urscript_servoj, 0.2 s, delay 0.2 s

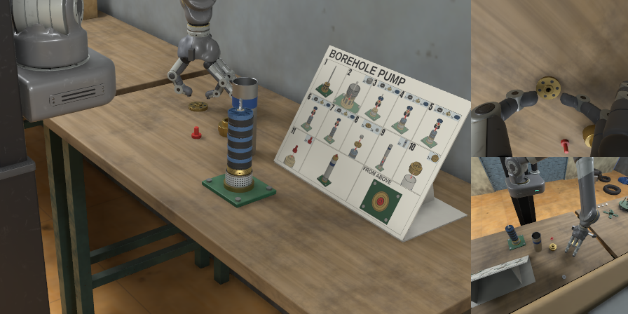R joints -50 60 -33 92 32 49 36, 588 258 36, 0 0 -100, 59 -80 0, 38, tips 0 -32 157, 30 125 157, 0 29 160, -30 125 156. Torso joints 794. Base. Camera -523 -1358 806, 55 71 -44, 80 -60 2
servoj([-0.8700, 1.0418, -0.5756, 1.6107, 0.5508, 0.8512, 0.6358])
rq_move(192)
set_thumb([0.000, -0.032, 0.157])
set_index([0.030, 0.125, 0.157])
set_middle([0.000, 0.029, 0.160])
set_ring([-0.030, 0.125, 0.156])
set_torso([0.794])
set_base([0.000, 0.000, 0.0000])

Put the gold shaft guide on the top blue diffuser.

servoj([-0.8569, 1.0763, -0.5554, 1.5983, 0.5753, 0.8213, 0.6348])
rq_move(215)
set_thumb([0.000, -0.026, 0.157])
set_middle([0.000, 0.020, 0.160])
set_base([0.000, 0.000, -0.0003])
